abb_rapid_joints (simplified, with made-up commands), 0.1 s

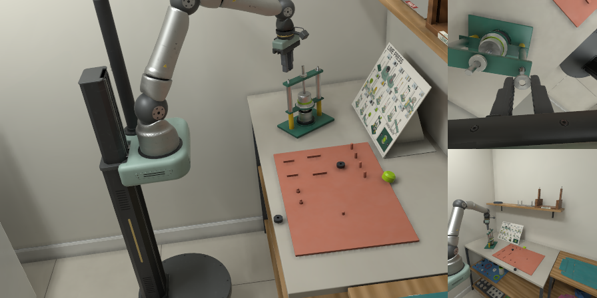R joints -32 26 -17 88 8 67 58, 549 182 284, 0 0 -100, -70 -71 1, 22. Torso joints 590. Base. Camera 310 -1575 1086, -2 84 -54, 99 -6 -13
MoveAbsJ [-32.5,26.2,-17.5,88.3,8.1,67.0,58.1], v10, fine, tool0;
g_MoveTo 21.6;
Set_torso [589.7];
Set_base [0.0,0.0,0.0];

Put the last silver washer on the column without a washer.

MoveAbsJ [-32.6,26.4,-17.4,88.9,8.1,66.1,58.2], v40, fine, tool0;
g_MoveTo 14.9;
Set_base [0.0,-0.1,0.0];
